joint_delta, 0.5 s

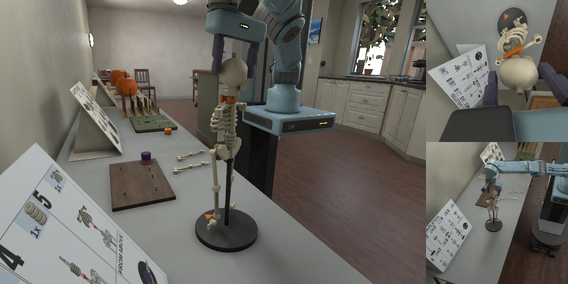R joints 40 66 -51 24 6 112 80, 524 -548 358, 1 -13 -99, -8 99 -13, 62. Torso joints 573. Camera 931 -744 363, -86 40 -31, 41 91 2

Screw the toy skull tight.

R485488501539507475495481
